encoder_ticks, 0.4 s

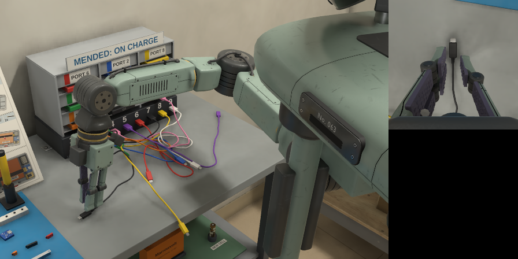R joints 0 95 -83 110 99 -85 -10, 472 419 43, -9 15 -98, 86 51 0, 20. Torso joints 617. Base. Camera -392 490 737, 80 -29 -52, -33 -94 2
2050,3124,1105,3297,3171,1079,1931,20,617,0,0,2048

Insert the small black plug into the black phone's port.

2052,3114,1076,3303,3152,1104,1931,20,616,0,0,2048
